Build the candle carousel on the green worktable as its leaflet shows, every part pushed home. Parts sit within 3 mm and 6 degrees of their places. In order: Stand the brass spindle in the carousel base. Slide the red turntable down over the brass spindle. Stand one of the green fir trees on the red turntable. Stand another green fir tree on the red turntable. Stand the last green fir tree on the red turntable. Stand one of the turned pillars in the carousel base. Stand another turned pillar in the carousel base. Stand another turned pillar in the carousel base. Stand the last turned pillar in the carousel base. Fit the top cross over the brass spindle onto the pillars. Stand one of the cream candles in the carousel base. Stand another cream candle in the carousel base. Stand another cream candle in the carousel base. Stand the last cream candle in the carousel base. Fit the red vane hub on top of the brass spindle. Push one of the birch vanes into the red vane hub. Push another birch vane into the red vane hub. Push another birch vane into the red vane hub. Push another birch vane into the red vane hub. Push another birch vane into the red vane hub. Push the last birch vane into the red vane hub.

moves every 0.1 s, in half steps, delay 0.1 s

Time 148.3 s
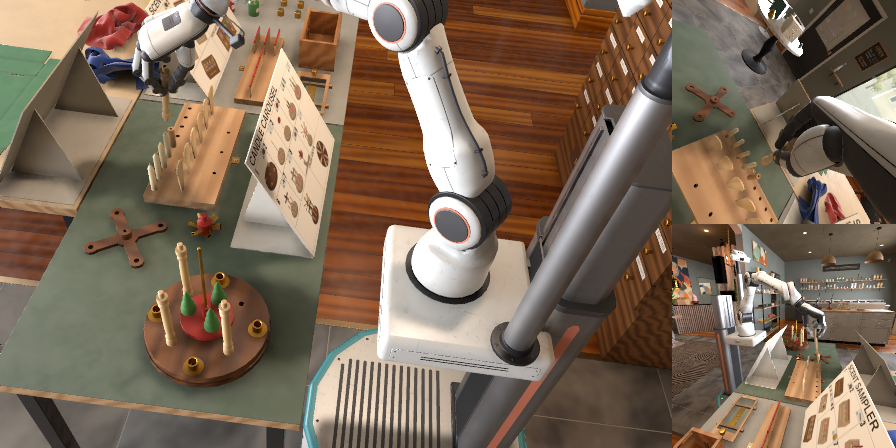C548 R423702524487597518407495463001t523557676i531579675m505581673r486557593l469556585e536617467

R525490394490480493500
R526490395487482492500
R530492395487482492500
R534496397489480491500
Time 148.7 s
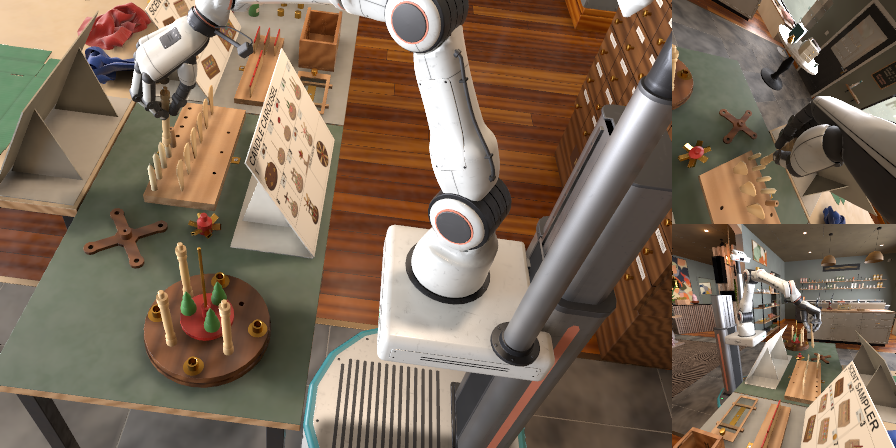C548 R428700501489599511414496450001t523557676i531579675m505581673r486557593l469556585e542611459

R541498399489480491500
R547500400490480490500
R552502404494480492500
R560506408497480492500
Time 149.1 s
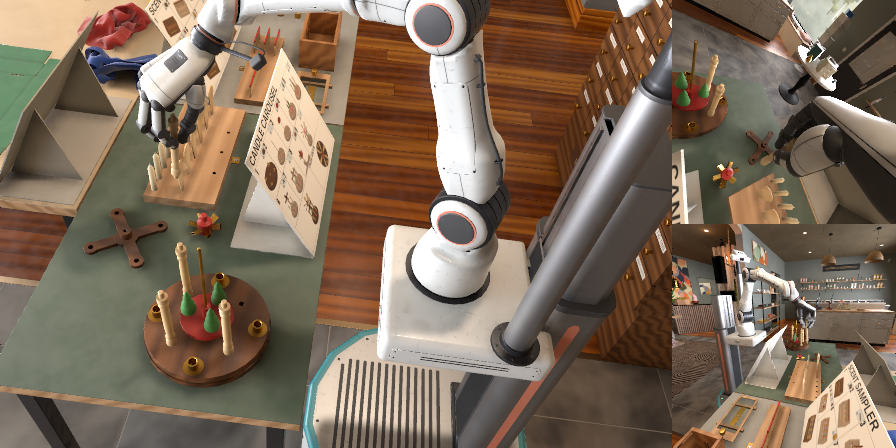C548 R438700479494600504422498438001t523557676i531579675m505581673r486557593l469556585e548607451

R568512412498478494500
R570516416501476494500
R572522419504476495500
R575528419504476495500
